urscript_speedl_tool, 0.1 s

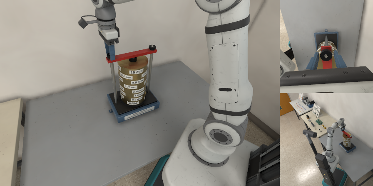R -121 340 584, 0 100 0, -47 0 88, 43. Base. Camera 1489, 2 70 71, 100 -3 0

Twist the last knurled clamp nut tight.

speedl(in_tool([0.001, 0.002, -0.003, 0.00, 0.00, -2.12]), a=5)
rq_move(155)
set_base([0.000, 0.000, 0.00])
